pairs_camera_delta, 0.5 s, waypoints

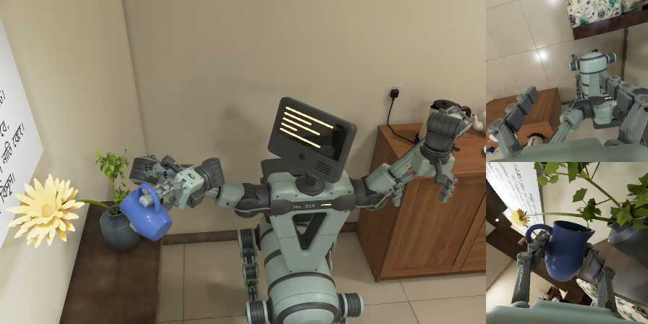R -211 107 942, -56 32 -77, -39 72 58, 69. L 468 107 1185, 0 79 61, -100 6 -8, 116. Camera 2049, 0 -79 -61

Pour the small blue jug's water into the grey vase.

R: position x=+14 y=+31 z=-20 rotation rx=+14.7 ry=-5.1 rz=+13.4 grip=-14 | L: position x=+0 y=+0 z=+0
